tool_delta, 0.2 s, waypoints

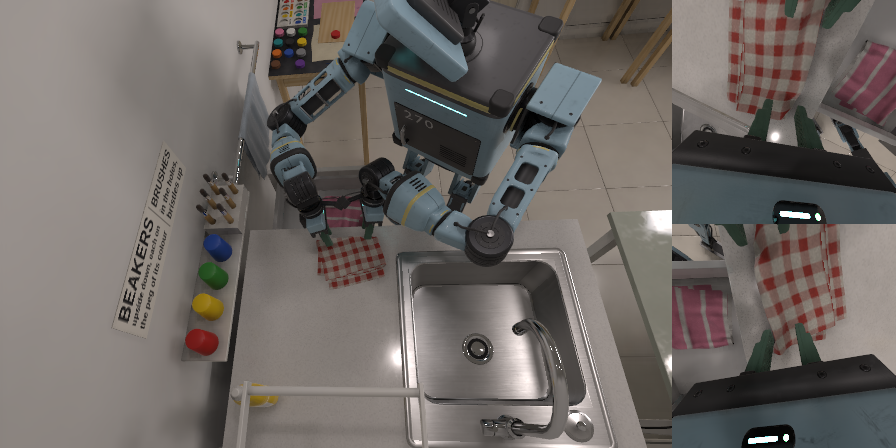R -136 1006 463, 22 94 -25, 12 -28 -95, 32. L -20 1000 477, -17 94 -30, -13 28 95, 32. Base. Camera 1975, -10 89 45, 99 11 0

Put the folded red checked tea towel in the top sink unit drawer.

R499505501 L500495501 B497498500
